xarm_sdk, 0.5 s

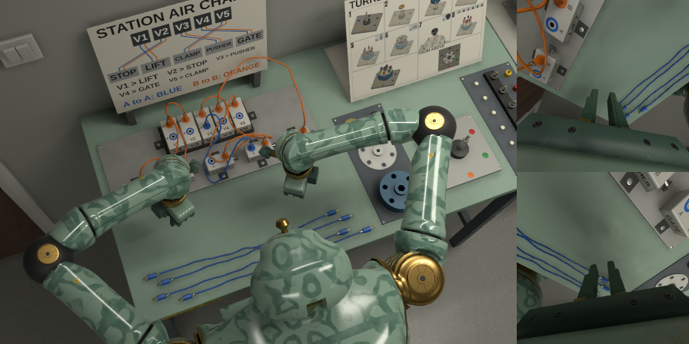R 410 -161 83, -7 -11 -99, 81 -58 1, 19. L 442 163 106, -4 13 -99, -93 -36 -1, 19. Base. Camera -51 175 1461, 36 -17 -92, -36 -93 3
right.set_servo_cartesian([409.8, -160.9, 83.3, 179.4, 7.7, 54.3])
right.set_gripper_position(144)
left.set_servo_cartesian([441.6, 163.4, 105.9, -179.3, 7.7, -68.5])
left.set_gripper_position(144)
base.move(0.0, 0.0, 0.0)

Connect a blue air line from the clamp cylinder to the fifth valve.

right.set_servo_cartesian([355.4, -199.0, 73.6, 179.6, 35.5, 78.0])
left.set_servo_cartesian([365.2, 216.1, 78.6, -179.7, 35.9, -83.6])
